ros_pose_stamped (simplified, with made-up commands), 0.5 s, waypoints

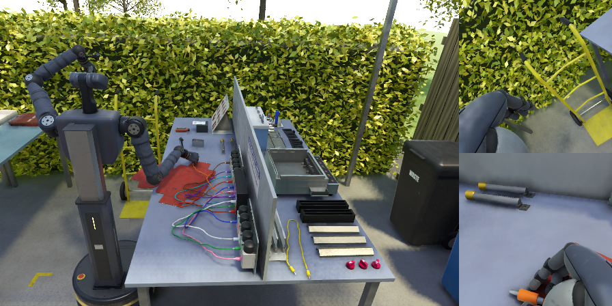R 475 -513 17, 62 8 -78, 10 -99 -2, 8, tips 15 30 124, 16 62 125, 6 43 74, -10 40 66, -22 39 59. L 530 144 589, 0 0 -100, -100 0 0, 96, tips 15 12 123, 21 -106 124, 4 -106 125, -13 -107 122, -28 -104 102. Base. Camera -1511 -630 1081, 89 -7 -45, -6 -100 4
right_pose: {position: {x: 0.4752, y: -0.5132, z: 0.0169}, orientation: {x: -0.943, y: -0.045, z: -0.327, w: 0.027}}
right_gripper: {position: 0.0076}
right_thumb: {thumb_x: 0.0148, thumb_y: 0.0300, thumb_z: 0.1243}
right_index: {index_x: 0.0157, index_y: 0.0621, index_z: 0.1253}
right_middle: {middle_x: 0.0063, middle_y: 0.0431, middle_z: 0.0740}
right_ring: {ring_x: -0.0100, ring_y: 0.0399, ring_z: 0.0663}
right_little: {little_x: -0.0216, little_y: 0.0388, little_z: 0.0593}
left_pose: {position: {x: 0.5299, y: 0.1438, z: 0.5885}, orientation: {x: 0.707, y: -0.707, z: 0.000, w: 0.000}}
left_gripper: {position: 0.0960}
left_thumb: {thumb_x: 0.0151, thumb_y: 0.0120, thumb_z: 0.1231}
left_index: {index_x: 0.0211, index_y: -0.1057, index_z: 0.1242}
left_middle: {middle_x: 0.0040, middle_y: -0.1062, middle_z: 0.1253}
left_ring: {ring_x: -0.0125, ring_y: -0.1069, ring_z: 0.1215}
left_little: {little_x: -0.0281, little_y: -0.1044, little_z: 0.1022}
base: {forward: 0.0000, left: 0.0000, turn_left: 0.000}

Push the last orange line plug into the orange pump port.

right_pose: {position: {x: 0.4694, y: -0.5094, z: 0.0153}, orientation: {x: -0.943, y: -0.071, z: -0.325, w: -0.013}}
right_gripper: {position: 0.0085}
right_thumb: {thumb_x: 0.0150, thumb_y: 0.0304, thumb_z: 0.1241}
right_index: {index_x: 0.0150, index_y: 0.0633, index_z: 0.1254}
right_middle: {middle_x: 0.0063, middle_y: 0.0431, middle_z: 0.0742}
right_ring: {ring_x: -0.0100, ring_y: 0.0400, ring_z: 0.0664}
right_little: {little_x: -0.0213, little_y: 0.0387, little_z: 0.0593}
left_pose: {position: {x: 0.5304, y: 0.1429, z: 0.5884}, orientation: {x: 0.707, y: -0.707, z: 0.000, w: 0.000}}
